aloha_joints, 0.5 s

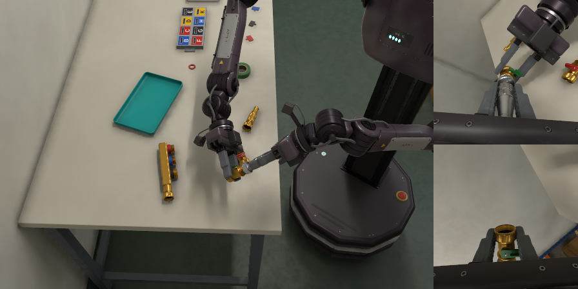R joints 32 67 -67 91 11 28 8, 576 -230 929, 66 73 -16, -52 30 -80, 31. L joints 18 -7 -38 96 -21 -58 149, 534 -182 980, 55 -59 -59, -79 -13 -60, 24. Torso joints 754. Camera 1038 111 1902, -44 -37 -82, -60 80 -4
[0.319, -0.117, -0.656, 1.678, -0.369, -1.020, 2.603, 0.22, 0.553, 1.175, -1.175, 1.594, 0.186, 0.489, 0.132, 0.28, 0.754]

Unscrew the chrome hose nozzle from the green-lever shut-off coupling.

[0.271, -0.114, -0.621, 1.772, -0.420, -1.075, 2.608, 0.00, 0.579, 1.186, -1.185, 1.601, 0.138, 0.474, 0.118, 0.00, 0.754]
